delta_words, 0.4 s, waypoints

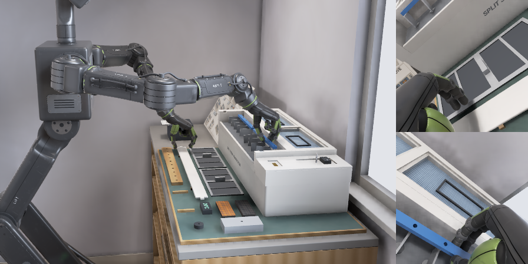R 233 453 1602, 6 100 4, 98 -7 16, 9, tips 15 36 124, 23 59 125, 7 60 125, -10 43 56, -22 42 51. L -57 588 1964, 3 100 1, -99 3 -16, 48, tips 15 -15 124, 23 -78 125, 6 -78 125, -10 -40 66, -21 -40 59. Base. Camera 639, 0 26 97, 100 -1 0

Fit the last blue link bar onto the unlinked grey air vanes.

R up 5 close 9t501518493i499491496m498492496r500500500l501499501 L right 0 close 1t500500500i500500500r500500500l500500500
